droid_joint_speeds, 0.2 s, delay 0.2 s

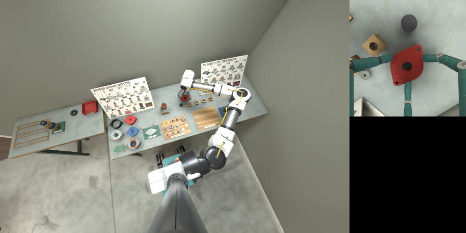R joints 97 55 -104 104 88 -78 33, 592 -303 40, 0 0 -100, 96 28 0, 65, tips 0 -40 199, 33 20 199, -33 20 199. Torso joints 313. Base. Camera 87 -26 1012, 34 -12 -93, -33 -94 0

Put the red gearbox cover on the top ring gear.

[0.07, 0.51, 0.06, 0.22, 0.01, -0.20, -0.11, 0.71, 0.000, 0.000, 0.000, 0.000, 0.000, 0.000, 0.000, 0.000, 0.000, 0.006, 0.000, 0.000, 0.00]
